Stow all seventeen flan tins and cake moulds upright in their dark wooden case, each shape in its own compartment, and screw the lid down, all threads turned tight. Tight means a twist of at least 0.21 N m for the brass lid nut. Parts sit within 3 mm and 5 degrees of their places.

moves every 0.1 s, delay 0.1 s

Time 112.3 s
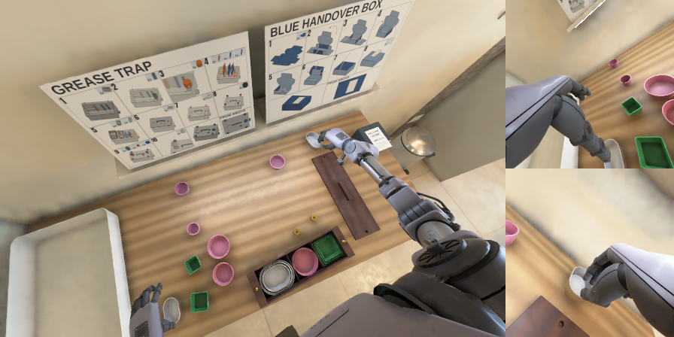C568 R581715369485596525451471582014t515532624i522562625m505562625r489540566l473538559e608635269 L434684213493599511552512416096t515512623i526395624m505394625r484394622l460398603e501627126 E469568

R502518502
R501520501
R500518500
R500513500
R501506500
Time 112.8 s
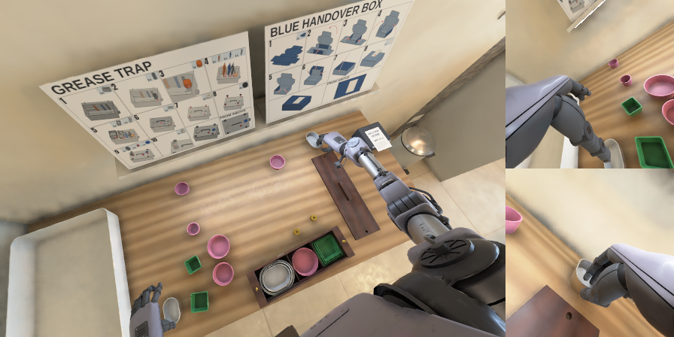C568 R582724370484596525450470581014t515532624i522562625m505562625r489540566l473538559e602636275 L434684212493599510552512416096t515512623i526395624m505394625r484394622l460398603e501627126 E469568

hold
R500501500
hold
hold
hold
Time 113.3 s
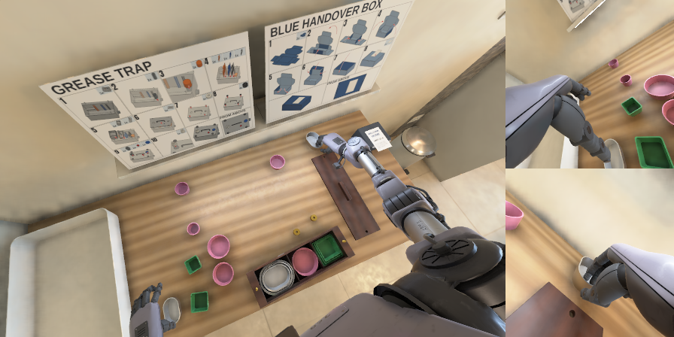C567 R582723374485596525450471581014t515532624i522562625m505562625r489540566l473538559e600633280 L434681216493599511552512415096t515512623i526395624m505394625r484394622l460398603e501624130 E469568

hold
hold
R501499499
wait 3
Rt500502500i500498500m500498500
Rt500505500i500495500m500495500
Rt500505500i500495500m500495500
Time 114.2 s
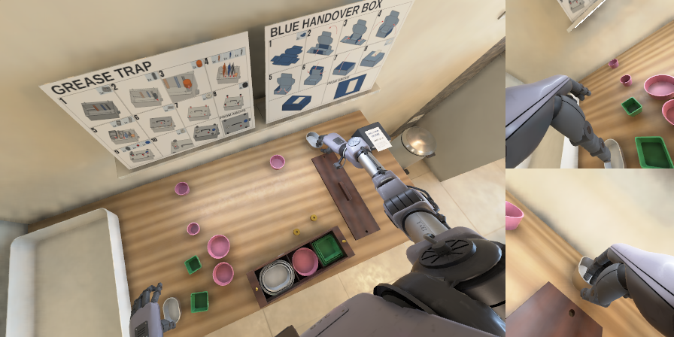C568 R582726370485596525450471581014t515533624i522561625m505561625r489540566l473538559e601636276 L434684213493599511552512416096t515512623i526395624m505394625r484394622l460398603e501627126 E469568

Rt500505500i499494500m500495500
Rt500505500i499494500m500494500
Rt500505500i499494500m500494500
Rt501508497i500496498m500496498
Rt503523489i499489494m500490493r500500498l500500498
